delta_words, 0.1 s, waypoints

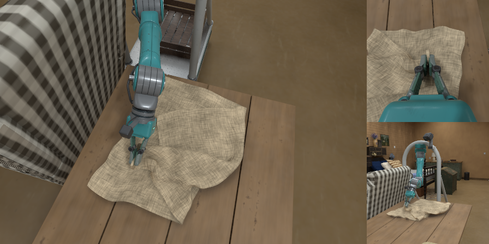R -118 588 171, -19 70 -69, -96 0 27, 4. Camera 1463, 4 89 45, 100 -4 0

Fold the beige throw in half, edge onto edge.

R left 5 up 16 near 4 cw 1 close 4
